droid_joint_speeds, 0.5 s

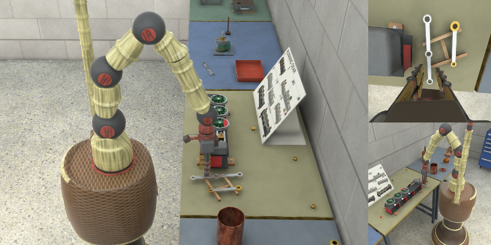R joints 6 3 31 123 1 23 -4, 409 -35 69, 1 0 -100, -4 -100 0, 32. Torso joints 234. Base. Camera 135 -1421 1345, 11 80 -59, 99 -14 -1

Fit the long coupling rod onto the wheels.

[-0.01, 0.09, 0.05, -0.04, 0.00, -0.09, 0.03, 0.79, 0.000, 0.000, 0.000, 0.000]
